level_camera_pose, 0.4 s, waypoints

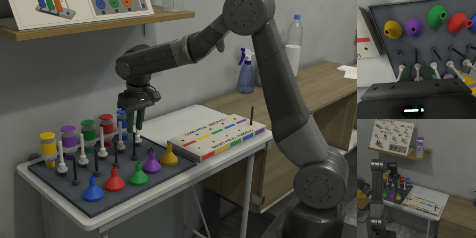R -125 517 1150, -10 99 10, -71 0 -71, 26. Base. Camera 641, 1 39 92, 100 -2 0
R469629537490599510429500429026 B500500500

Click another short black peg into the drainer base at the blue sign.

R468643538
